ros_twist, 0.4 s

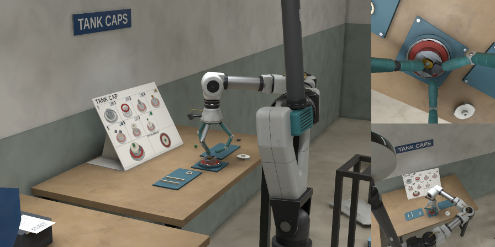R 455 -357 31, 0 0 -100, 5 -100 0, 30, tips 0 -22 167, 18 11 168, -18 11 168. Base. Camera -501 1575 731, 47 -85 -25, -87 -48 0

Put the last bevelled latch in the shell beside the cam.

twist: {linear: {x: 0.015, y: -0.187, z: 0.024}, angular: {x: -0.28, y: -0.43, z: 0.09}}
gripper: {position: 0.030}
thumb: {thumb_x: 0.000, thumb_y: 0.000, thumb_z: 0.000}
index: {index_x: 0.000, index_y: 0.000, index_z: 0.000}
middle: {middle_x: 0.000, middle_y: 0.000, middle_z: 0.000}
cmd_vel: {linear: {x: 0.000, y: 0.000}, angular: {z: 0.000}}
